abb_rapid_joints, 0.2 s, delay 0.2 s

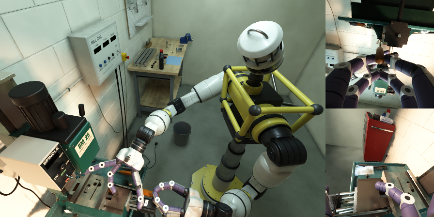R joints 64 -11 -60 68 -140 46 -96, 854 425 185, 50 74 -45, 87 -41 28, 202, tips 29 -158 208, 29 164 206, -29 -3 223, -29 -164 206. L joints -10 -9 32 137 -114 57 45, 624 426 150, 95 -29 6, 30 95 -11, 20, tips 29 23 234, 29 -23 234, -29 -9 233, -29 9 233. Torso joints 592. Camera 595 816 1065, -1 -76 -64, -100 2 0
T_ROB_R: MoveAbsJ [64.2,-11.2,-60.3,68.0,-140.3,46.2,-95.8], vmax, fine, tool0;
T_ROB_R: g_MoveTo 201.7;
T_ROB_R: Set_thumb [29.5,-158.4,208.0];
T_ROB_R: Set_index [29.5,163.7,206.1];
T_ROB_R: Set_middle [-29.5,-3.3,222.7];
T_ROB_R: Set_ring [-29.5,-163.7,206.2];
T_ROB_L: MoveAbsJ [-10.1,-9.4,31.8,137.3,-113.8,56.8,44.9], vmax, fine, tool0;
T_ROB_L: g_MoveTo 20.1;
T_ROB_L: Set_thumb [29.4,22.7,233.6];
T_ROB_L: Set_index [29.5,-23.0,233.9];
T_ROB_L: Set_middle [-29.5,-9.3,233.2];
T_ROB_L: Set_ring [-29.5,9.1,233.3];
Set_torso [592.0];

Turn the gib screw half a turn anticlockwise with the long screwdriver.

T_ROB_R: MoveAbsJ [64.2,-11.2,-60.3,67.9,-140.3,46.1,-95.8], vmax, fine, tool0;
T_ROB_R: Set_thumb [29.5,-158.2,208.3];
T_ROB_R: Set_index [29.5,163.9,206.6];
T_ROB_R: Set_middle [-29.5,-3.8,222.8];
T_ROB_R: Set_ring [-29.5,-163.9,206.6];
T_ROB_L: MoveAbsJ [-9.2,-10.7,33.6,135.3,-111.9,56.5,58.0], vmax, fine, tool0;
T_ROB_L: g_MoveTo 5.2;
T_ROB_L: Set_thumb [29.5,-6.6,219.1];
T_ROB_L: Set_index [29.5,21.5,211.3];
T_ROB_L: Set_middle [-29.5,32.3,208.6];
T_ROB_L: Set_ring [-29.5,-32.0,208.3];
Set_torso [592.9];
